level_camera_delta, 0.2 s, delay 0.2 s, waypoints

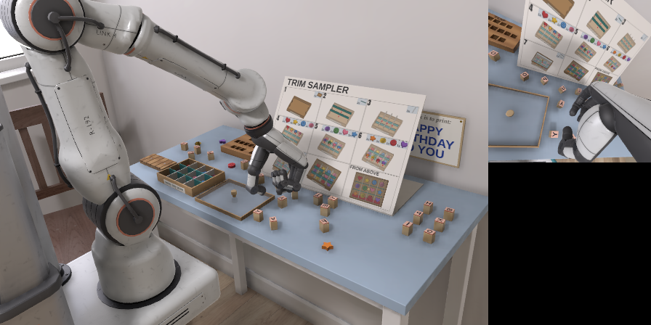R 18 559 964, -25 96 -10, 88 27 40, 15, tips 25 41 154, 24 93 156, 9 62 105, -14 57 94, -30 55 84. Base. Camera 623, -4 43 90, 100 8 0

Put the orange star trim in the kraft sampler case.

R548503446504478496501t500500500i500500501m500501500r500500500l500500500 B500500500
